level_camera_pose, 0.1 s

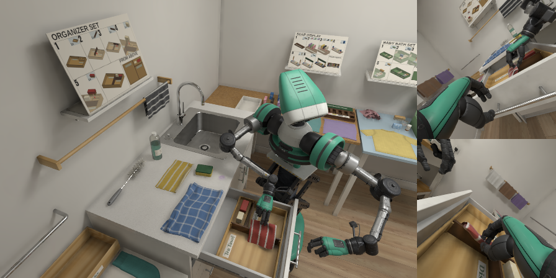R 295 1083 758, -19 89 -40, -34 -45 -83, 0, tips 17 41 123, 24 57 125, 6 56 125, -10 43 56, -22 42 51. L 479 1037 581, -49 87 7, 86 50 -12, 25, tips 15 -27 124, 24 -67 125, 6 -67 125, -10 -40 66, -21 -39 60. Base. Camera 1164, 1 59 81, 100 -1 0
R574771439481589460466455417000t500500500i500500500m500500500r500500500l500500500 L620759395451587507586550488025t500500500i500500500m500500500r500500500l500500500 B500500500

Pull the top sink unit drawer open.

R575772442481590461466457416000t500513495i498493498m500493497r500499500l501500501 L620758394451587507586550489025
